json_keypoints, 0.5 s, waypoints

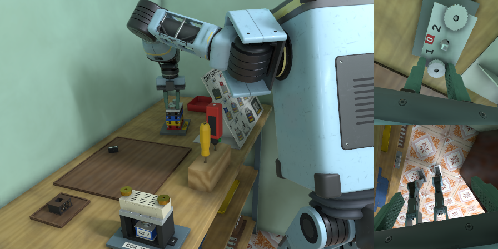R 330 -157 301, 0 0 -100, 0 -100 0, 110. L 527 392 116, -2 1 -100, -25 -97 0, 33. Base. Camera -723 545 572, 91 -15 -39, -18 -98 -4
{"right": {"points": [329.7, -157.0, 420.5, 330.2, -91.9, 300.6, 330.2, -221.9, 300.5]}, "left": {"points": [529.7, 390.6, 236.4, 520.5, 366.3, 116.3, 533.7, 417.3, 116.5]}, "base": [0.0, 0.0, 0.000]}

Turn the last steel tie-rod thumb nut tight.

{"right": {"points": [329.5, -156.9, 420.6, 330.0, -91.8, 300.6, 330.0, -221.8, 300.6]}, "left": {"points": [529.4, 391.0, 236.9, 547.0, 375.0, 116.4, 507.0, 409.2, 117.5]}}
